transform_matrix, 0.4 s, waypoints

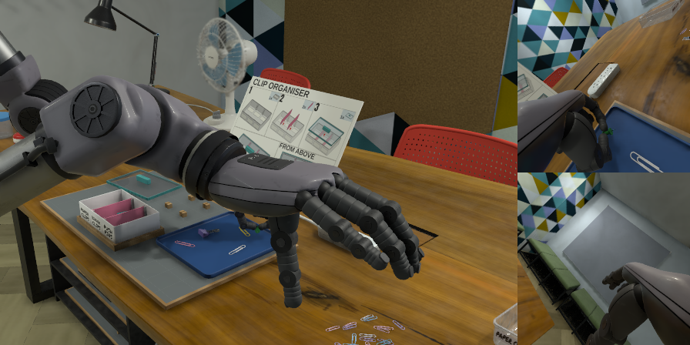R 691 -244 336, 47 -31 -82, 79 -27 55, 96, tips 15 -12 123, 26 105 124, 5 106 125, -16 106 122, -40 102 103. L 579 403 39, 0 0 -100, -94 -35 0, 0, tips 15 -37 108, 21 -54 109, 5 -44 64, -12 -42 57, -27 -39 52. Base. Camera 636 -648 589, -5 93 -37, 100 5 0
right matrix: 0.393 0.790 0.471 0.691 0.911 -0.267 -0.313 -0.244 -0.122 0.552 -0.825 0.336; gripper: 0.096; thumb: 0.015 -0.012 0.123; index: 0.026 0.105 0.124; middle: 0.005 0.106 0.125; ring: -0.016 0.106 0.122; little: -0.040 0.102 0.103
left matrix: 0.351 -0.937 0.000 0.579 -0.937 -0.351 -0.001 0.403 0.001 0.000 -1.000 0.039; gripper: 0.000; thumb: 0.015 -0.037 0.108; index: 0.021 -0.054 0.109; middle: 0.005 -0.044 0.064; ring: -0.012 -0.042 0.057; little: -0.027 -0.039 0.052
base: 0.000 0.000 0.000

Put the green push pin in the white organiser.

right matrix: 0.393 0.790 0.470 0.691 0.911 -0.267 -0.313 -0.244 -0.122 0.552 -0.825 0.335
left matrix: 0.367 -0.930 -0.001 0.574 -0.930 -0.367 0.007 0.403 -0.007 -0.002 -1.000 0.045; gripper: 0.001; thumb: 0.016 -0.041 0.106; index: 0.021 -0.049 0.106; middle: 0.005 -0.045 0.063; ring: -0.012 -0.042 0.055
